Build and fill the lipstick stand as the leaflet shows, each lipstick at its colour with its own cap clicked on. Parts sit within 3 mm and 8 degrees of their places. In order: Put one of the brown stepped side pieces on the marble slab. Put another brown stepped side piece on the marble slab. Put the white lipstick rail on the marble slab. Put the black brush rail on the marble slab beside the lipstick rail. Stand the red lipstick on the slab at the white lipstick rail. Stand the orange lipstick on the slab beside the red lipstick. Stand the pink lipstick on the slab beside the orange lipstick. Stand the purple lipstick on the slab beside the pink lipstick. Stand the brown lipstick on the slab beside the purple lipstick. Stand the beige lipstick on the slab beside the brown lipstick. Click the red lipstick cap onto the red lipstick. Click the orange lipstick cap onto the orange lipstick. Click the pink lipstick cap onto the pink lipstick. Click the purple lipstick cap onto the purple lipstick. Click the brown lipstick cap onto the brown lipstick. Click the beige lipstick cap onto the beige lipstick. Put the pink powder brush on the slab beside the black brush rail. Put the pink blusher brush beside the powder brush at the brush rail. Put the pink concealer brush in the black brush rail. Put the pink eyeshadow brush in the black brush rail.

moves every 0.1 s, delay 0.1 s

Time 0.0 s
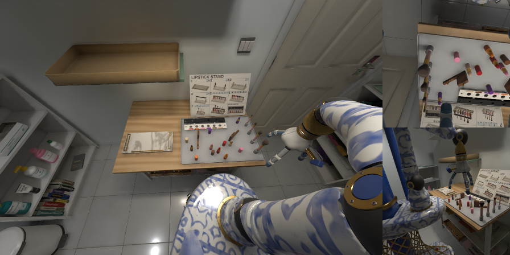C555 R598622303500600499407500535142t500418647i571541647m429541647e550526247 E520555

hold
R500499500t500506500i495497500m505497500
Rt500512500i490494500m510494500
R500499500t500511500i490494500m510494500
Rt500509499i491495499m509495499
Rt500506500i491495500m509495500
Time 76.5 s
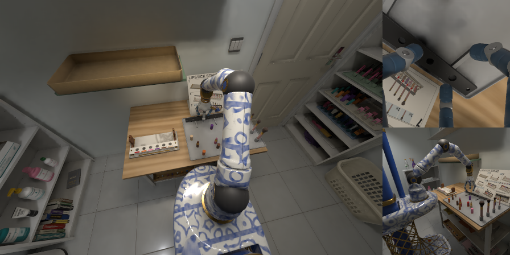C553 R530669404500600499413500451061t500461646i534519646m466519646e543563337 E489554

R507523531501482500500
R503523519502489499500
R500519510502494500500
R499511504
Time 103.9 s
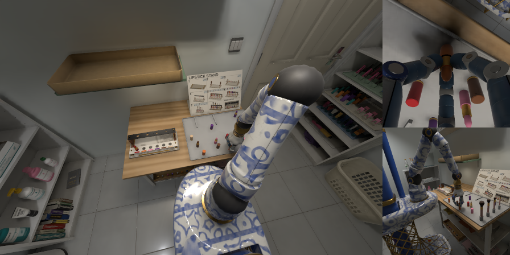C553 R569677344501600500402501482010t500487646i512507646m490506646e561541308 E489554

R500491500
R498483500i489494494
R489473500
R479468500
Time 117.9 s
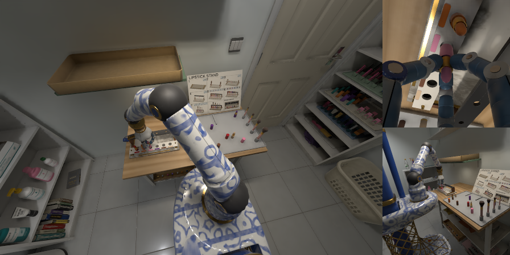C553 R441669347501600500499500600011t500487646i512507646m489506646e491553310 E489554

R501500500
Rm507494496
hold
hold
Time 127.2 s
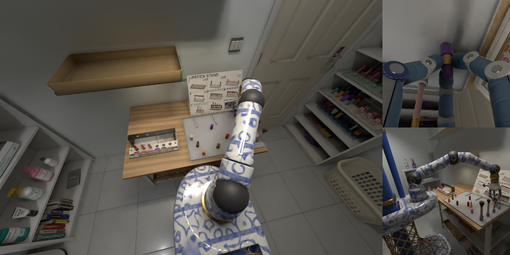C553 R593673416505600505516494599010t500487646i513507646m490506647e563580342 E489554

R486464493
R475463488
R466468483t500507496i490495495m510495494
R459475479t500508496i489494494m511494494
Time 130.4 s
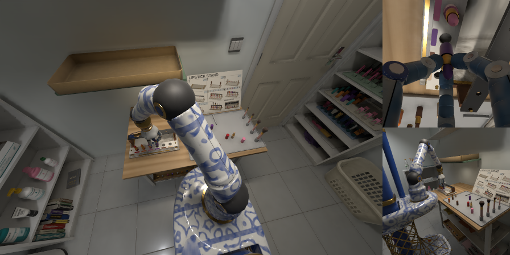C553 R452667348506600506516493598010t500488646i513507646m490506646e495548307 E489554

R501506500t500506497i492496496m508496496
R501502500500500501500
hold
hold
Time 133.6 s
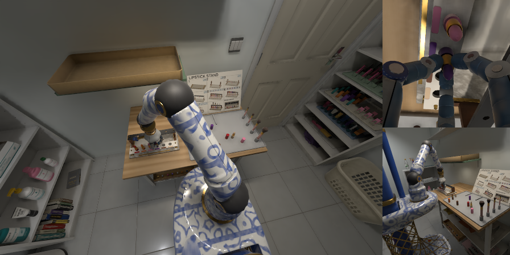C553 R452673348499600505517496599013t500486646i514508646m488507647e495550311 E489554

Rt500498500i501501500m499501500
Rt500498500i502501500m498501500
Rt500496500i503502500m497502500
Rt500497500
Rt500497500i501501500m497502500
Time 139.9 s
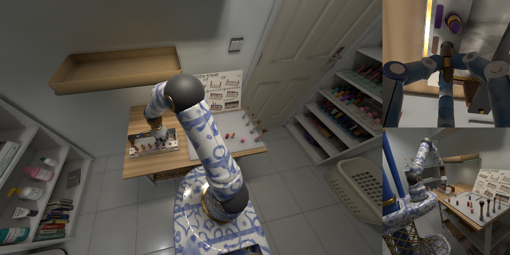C553 R462668350501600500516500599010t500488646i512507646m489506646e501547310 E489554

hold
R501499500500500501500
R501500500500500502500
R501500500500500504500
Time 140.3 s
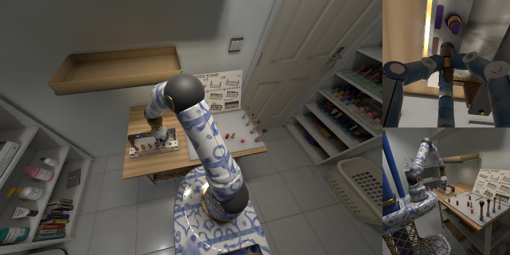C553 R462669350500600500516500599010t500488646i512507646m489506646e502546310 E489554

R500500500500500505500
R500501500500500505500
R500503500
R501504501
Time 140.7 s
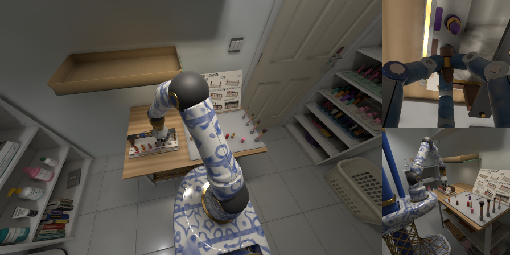C553 R462669350494600500516501599010t500488646i512507646m489506646e504546312 E489554

R501505500
R500505500
R500504500
R500504500
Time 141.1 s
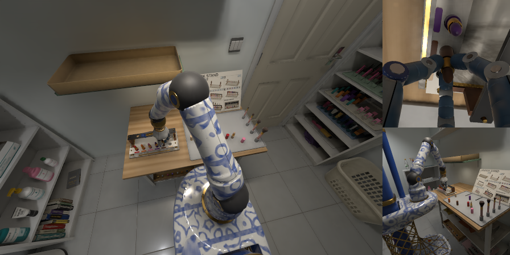C553 R462671350493600500516501599010t500488646i512507646m489506646e504547313 E489554

R500505500
R500505500
R500505500m511495494
R500505500
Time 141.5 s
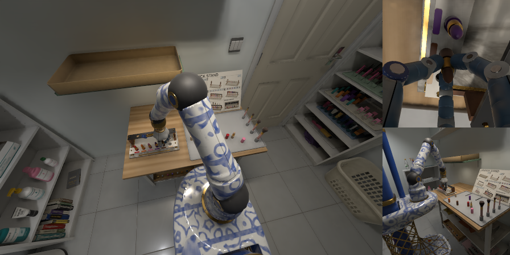C553 R462674350493600500516501599010t500488646i512507646m489506646e503548314 E489554

R500503500
hold
hold
Rt500506497i492495496m507496497
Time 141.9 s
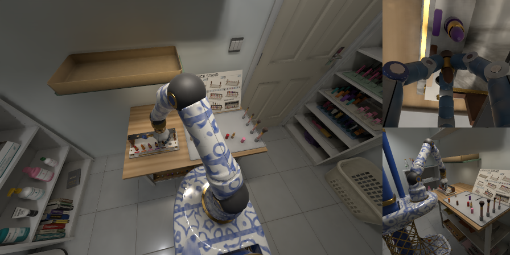C553 R462675350493600500516501599010t500488646i512507646m489507646e503548314 E489554

Rt500501499i498499499m502499499
Rt500499500i501500500m499500500
Rt500499500i501501500m499501500
Rt500498500i502501500m498501500
Rt500498500i502501500m498501500
Rt500497500i503502500m497502500
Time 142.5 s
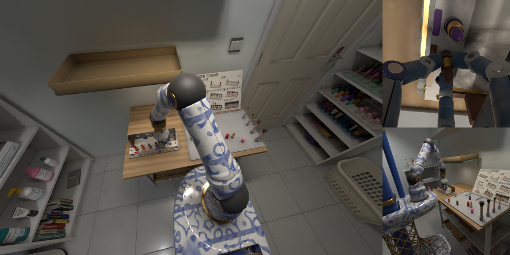C553 R462675350493600500516501599016t500485646i515509646m486508646e503548314 E489554

Rt500497500i501501500
Rt500497500
hold
R500498500t500496500i502501500m498501500
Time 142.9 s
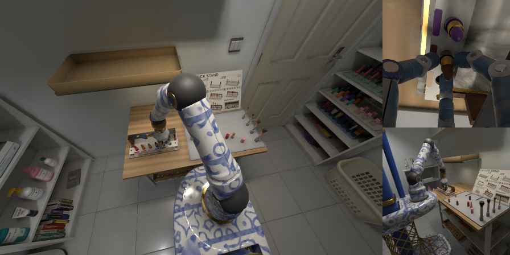C553 R462674350493600500516501599021t500482646i516510646m484509647e503548314 E489554

R500491500t500497500
R502483500m498501500
R508477501
R517476502t500497500i503501500m497502500
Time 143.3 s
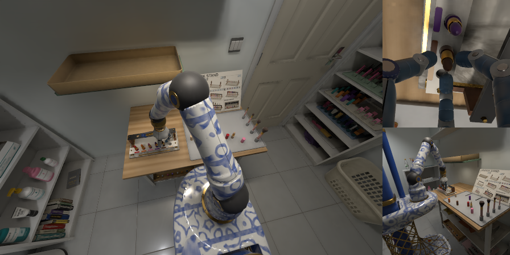C553 R464667350493600500516501599026t500479646i518511646m482510647e506545311 E489554

R533485505
R546495508t500498500i502501500
R551500509500500499500
R551500508500500498500e526494502
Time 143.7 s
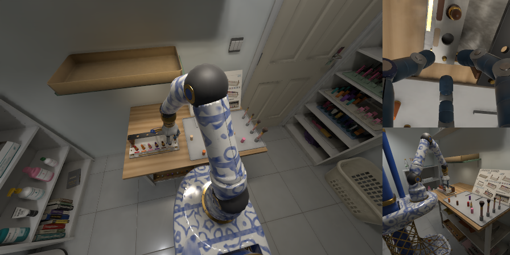C553 R481664353493600500516501599031t500476646i520511647m480512647e516540309 E489554

R551500508e525495501
R552500509500500498500e523496500
R551500508e521496500
R551500508
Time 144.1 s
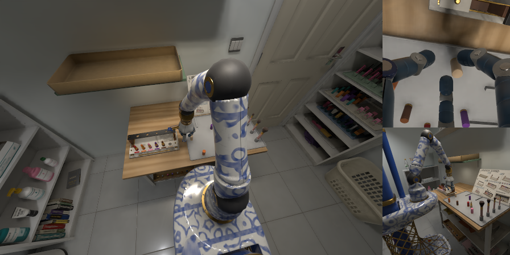C553 R503664356495600501516500599031t500476646i520511647m480512647e527538309 E489554

R551500508499500498500
R552500508
R552500509500500498500
R551499509
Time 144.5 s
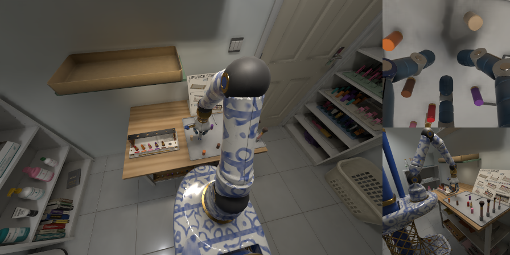C553 R528664360496600500516501599031t500476646i520512647m480512647e536538310 E489554

R551500508500500498500
R551500507
R551500508500501498500
R551500508
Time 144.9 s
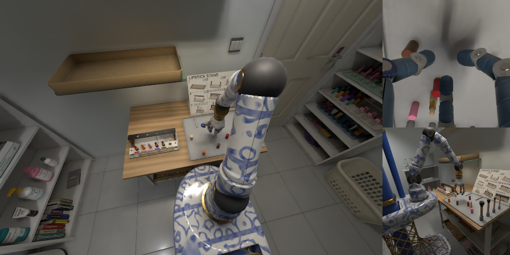C553 R547664362498600499516501599031t500476646i520512647m480512647e545539311 E489554

R551500508500500498500
R550500508
R546500508
R540501506501500498500
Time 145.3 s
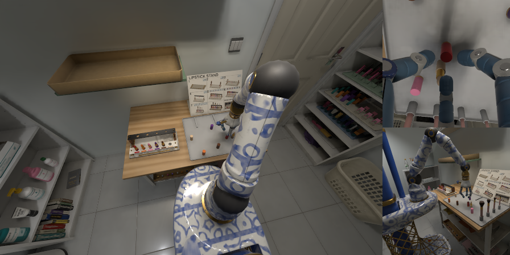C553 R569665366499600499516501599031t500476646i520512647m480512647e554542313 E489554

R530504505
R520507503
R510506501
R503503500
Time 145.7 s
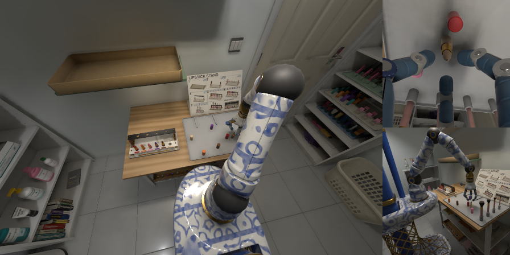C553 R578667367500600500516500599031t500476646i520512647m480512647e558545315 E489554

R500501500
hold
hold
R499507501
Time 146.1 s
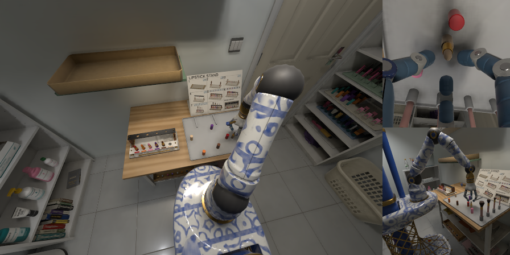C553 R578667367500600500516500599031t500476646i520512647m480512647e558545316 E489554

R499516501t500502500i498499500m502499500
R499519501t500505500i496498500m504498500
R500518500
R500513500t500505500i496498500m504497500
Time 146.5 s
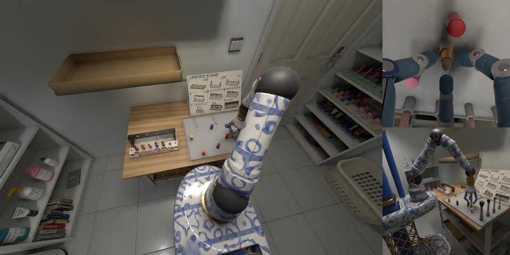C553 R578675367500600500516500599023t500481646i517510647m483510647e560548320 E489554

R500508500t500505500i496498500m504497500
Rt500505500i496498500m504497500
R500501500t500505500i496497500m505498500
Rt500505500i496497500m505498500
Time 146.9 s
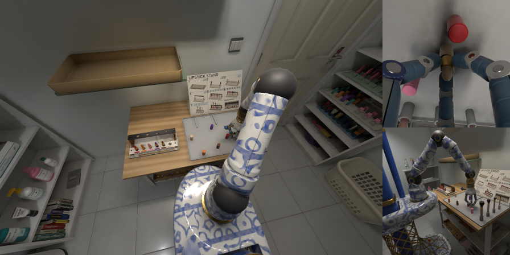C553 R578677367500600500516500599014t500486647i513508647m487507647e560550321 E489554

Rt500501500i498499500m505498500
Rt500502499i496498498m503498498
Rt500506497i491495495m508495495
Rt500510494i487493492m511493492
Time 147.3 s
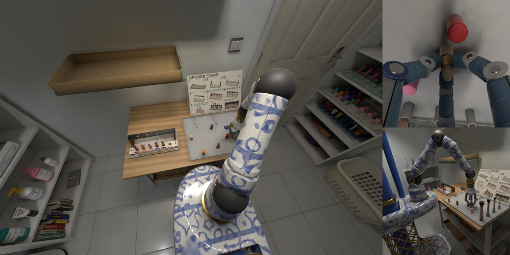C553 R578677367500600500516500599012t500487647i512507647m488507647e560550321 E489554

Rm512493493
R500498500t500509495i488493493
R500492500
R499483500
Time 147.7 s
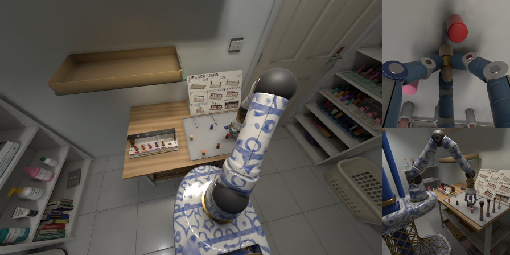C553 R578675367500600500516500599010t500488646i512507646m489506646e560549320 E489554

R497472499
R492464498
R475467496
R459476493
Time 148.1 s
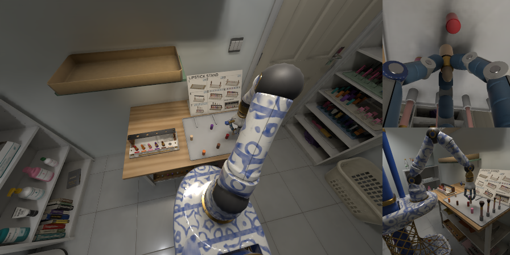C553 R573662367501600501516499599010t500488646i512507646m489506646e554541313 E489554

R449487492
R446495492
R445499492
R444500491
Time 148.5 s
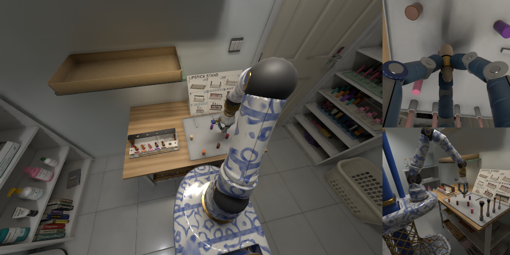C553 R550659363501600500516499599010t500488646i512507646m489506646e543537308 E489554

R445500491
R445500491
R444500491
R445500491
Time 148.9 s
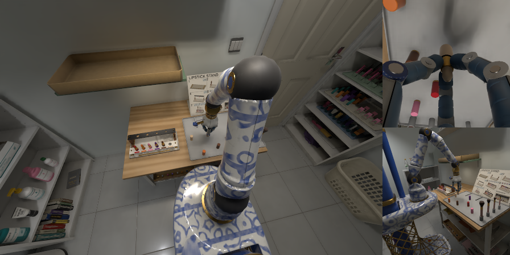C553 R526659360501600500516499599010t500488646i512507646m489506646e534535306 E489554

R445500491500500501500
R445500491
R445500491e484503502
R445500491e483504503
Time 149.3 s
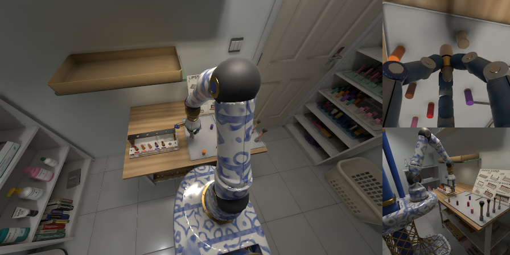C553 R503659356502600501516499599010t500488646i512507646m489506646e525536306 E489554

R445500492
R446502491
R452508492i489492493m512495493
R460514493
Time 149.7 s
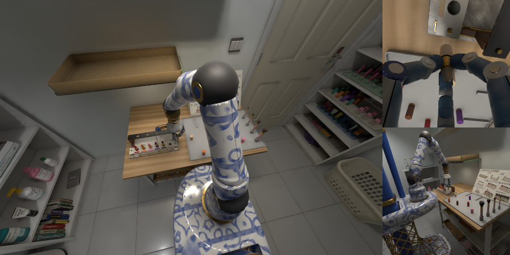C553 R480661353502600501516499599010t500488646i512507646m489506646e515540308 E489554

R473518496
R487519498
R496514499
R499506500
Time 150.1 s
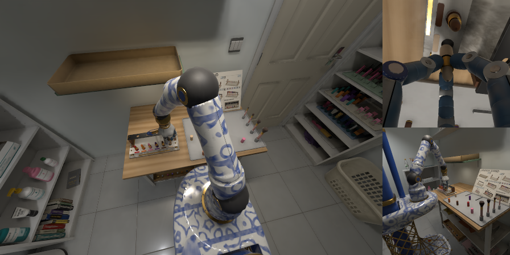C553 R472668352501600501516499599010t500488646i512507646m489506646e509544312 E489554

R501501500501500501500
R501500500
hold
hold
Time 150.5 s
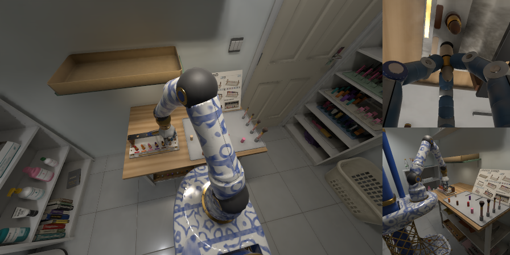C553 R472668352501600502516498599010t500488646i512506646m489506646e509544312 E489554

R500500500500500501500
R500502500501500502500
R499503500
R499504500
R500505500
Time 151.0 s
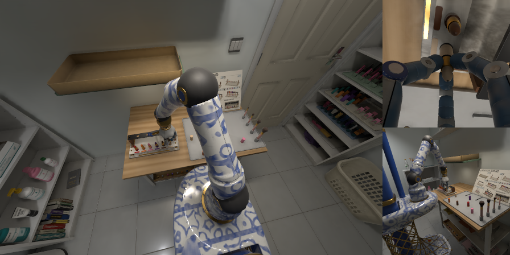C553 R472670352499600502516498599010t500488646i512506646m489506646e509544312 E489554

R501505500
R500504500m511494494
R500504500
R500505500
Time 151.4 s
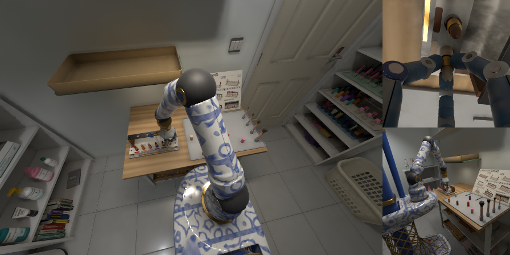C553 R472672352499600502516498599010t500488646i512506646m489506646e508546313 E489554

R500505500
R500505500
R500505500
R500503500
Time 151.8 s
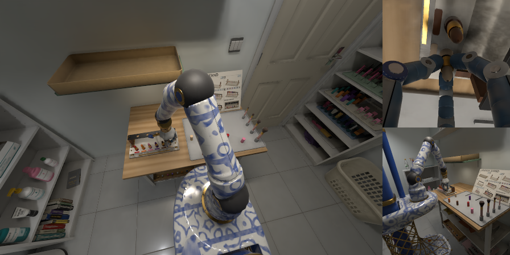C553 R472674352499600502516498599010t500488646i512506646m489506646e507547315 E489554

R500500500
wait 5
Rt500508497i489493494m510495495
Rt500504499i495497498m504498498
Rt500499500i501500500m499500500
hold
Rt500498500i501501500m499501500
Rt500498500i502501500m498501500
Rt500497500i502501500m498502500
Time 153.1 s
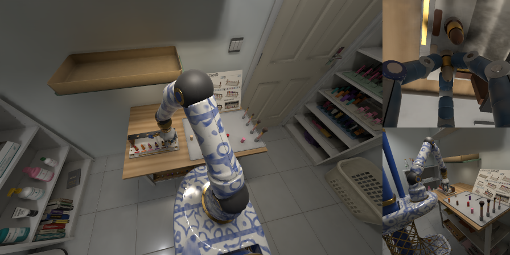C553 R472674352499600502516498599016t500484646i515508647m486508646e507547314 E489554

Rm498501500
Rt500498500i501501500m498501500
Rt500498500i501501500m498501500
R500499500
R500494500t500497500i502502500m497502500
R501486500
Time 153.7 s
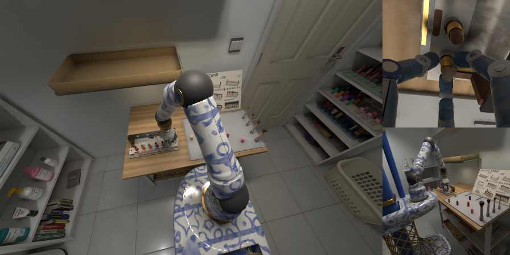C553 R472673352499600502516498599022t500481646i516509647m484509646e507546314 E489554

R506479500i502501500
R513475501t500498500i502501500
R528481504t500494500i505503500m495503500
R544491508
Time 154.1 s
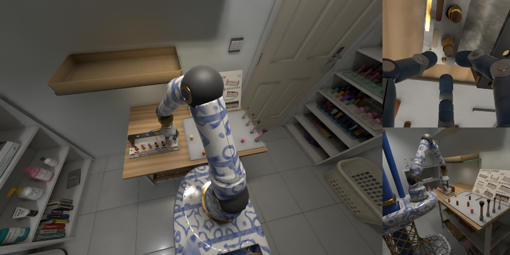C553 R478664353499600503516498599028t500478646i519511647m481511646e514541309 E489554

R552498509
R554500509499500499500
R555500509
R554500509
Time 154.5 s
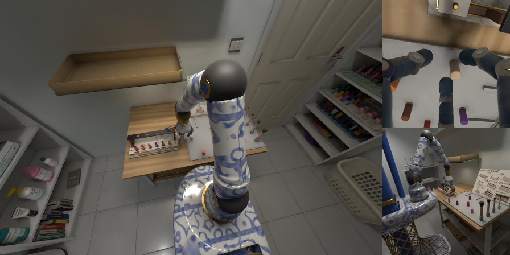C553 R501664356499600502516499599036t500474646i522513647m477513646e525538309 E489554

R554500509
R554500509
R554500509499500499500
R554500509
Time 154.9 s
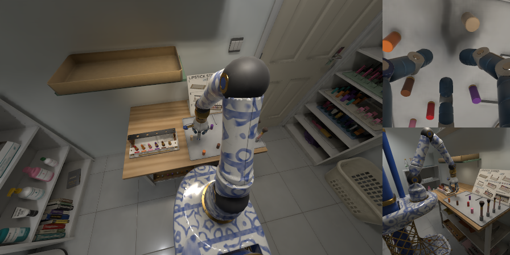C553 R527664360499600501516500599036t500474646i522513647m477513646e535537309 E489554

R554500509
R554500509
R554500509500500498500
R554502508
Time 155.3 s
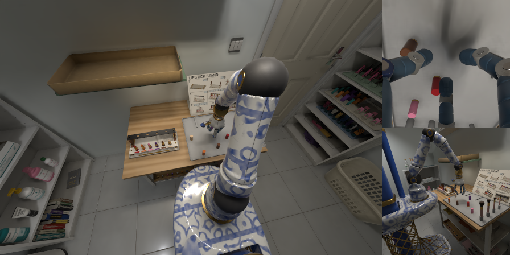C553 R551664364499600500516500599036t500474646i522513647m477513646e545539311 E489554

R550506508
R543513507
R531518505499500499500
R517519503
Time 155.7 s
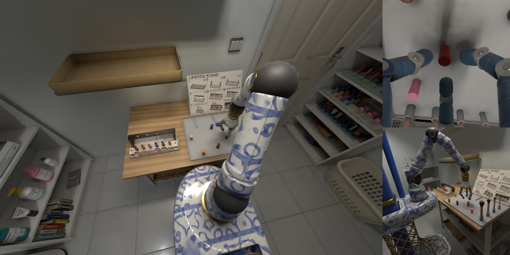C553 R566669366499600499516501599036t500474646i522513647m477513646e554544316 E489554

R507514502
R502508500
R500504500
R500501500
